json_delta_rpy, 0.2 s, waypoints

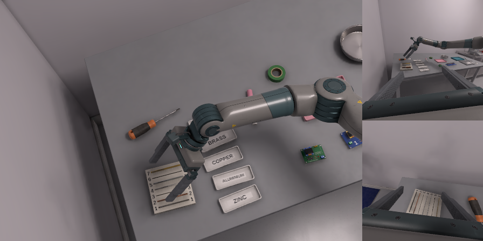R 825 -126 144, 40 56 -73, 69 -70 -17, 128. L 510 282 270, 27 -94 -19, -91 -32 25, 128. Camera 549 121 1304, 23 -35 -91, -93 -35 -10

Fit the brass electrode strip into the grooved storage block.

{"right": {"position": {"x": 17.8, "y": -36.4, "z": -2.0}, "rotation": {"roll": -9.6, "pitch": 1.2, "yaw": -5.9}}, "left": {"position": {"x": 0.0, "y": -0.1, "z": 0.2}, "rotation": {"roll": 0.1, "pitch": -0.1, "yaw": 0.0}}}
